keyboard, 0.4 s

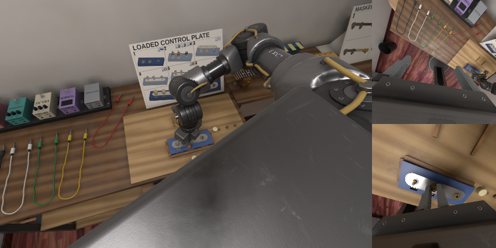R 9 690 318, 0 100 0, 64 0 77, 14. L -519 247 210, 0 100 0, 81 0 58, 110. Head -36 60. Camera 747, 0 87 50, 100 0 0

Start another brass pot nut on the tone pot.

R> s1 e3 x5
